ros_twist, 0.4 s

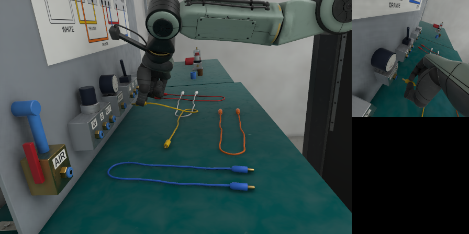R 352 -404 81, 29 -20 -94, -73 -68 -8, 0, tips 22 41 128, 25 65 131, 8 54 75, -14 52 67. Base. Camera 721 157 280, -62 -71 -34, -73 68 -8

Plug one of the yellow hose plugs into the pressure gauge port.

twist: {linear: {x: 0.010, y: -0.010, z: -0.009}, angular: {x: 0.00, y: 0.00, z: -0.01}}
gripper: {position: 0.000}
thumb: {thumb_x: -0.002, thumb_y: -0.012, thumb_z: 0.011}
index: {index_x: -0.002, index_y: 0.010, index_z: 0.009}
middle: {middle_x: 0.000, middle_y: 0.000, middle_z: -0.003}
ring: {ring_x: 0.000, ring_y: 0.000, ring_z: -0.003}
cmd_vel: {linear: {x: 0.000, y: 0.000}, angular: {z: 0.000}}
